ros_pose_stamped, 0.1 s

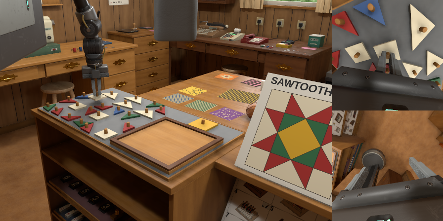R 425 -433 1302, 0 0 -100, 0 -100 0, 110. L 144 701 864, 0 0 -100, 97 24 0, 11. Base. Camera 417 -657 1318, 3 93 -37, 100 -3 0
right_pose: {position: {x: 0.4254, y: -0.4330, z: 1.3023}, orientation: {x: 1.000, y: 0.000, z: 0.000, w: 0.001}}
right_gripper: {position: 0.1100}
left_pose: {position: {x: 0.1439, y: 0.7010, z: 0.8636}, orientation: {x: -0.617, y: -0.787, z: -0.001, w: 0.001}}
left_gripper: {position: 0.0105}
base: {forward: 0.0000, left: 0.0000, turn_left: 0.000}

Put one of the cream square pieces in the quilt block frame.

right_pose: {position: {x: 0.4254, y: -0.4344, z: 1.3018}, orientation: {x: 1.000, y: 0.000, z: 0.000, w: 0.000}}
left_pose: {position: {x: 0.1743, y: 0.6727, z: 0.8936}, orientation: {x: -0.617, y: -0.787, z: 0.000, w: 0.001}}
left_gripper: {position: 0.0004}
base: {forward: 0.0003, left: 0.0000, turn_left: 0.000}
